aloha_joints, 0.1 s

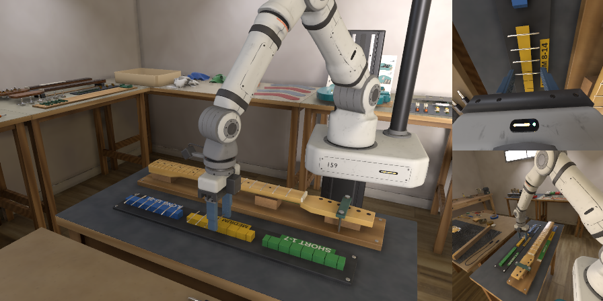R joints 29 42 101 0 37 -111, 543 -264 38, 1 0 -100, -99 14 -1, 54. Torso joints 542. Base. Camera 1168 -18 456, -88 -32 -35, -35 94 0
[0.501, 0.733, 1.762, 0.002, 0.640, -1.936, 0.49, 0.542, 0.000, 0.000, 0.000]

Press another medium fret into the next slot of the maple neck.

[0.547, 0.671, 1.787, -0.007, 0.691, -1.975, 0.40, 0.542, 0.000, 0.000, 0.000]
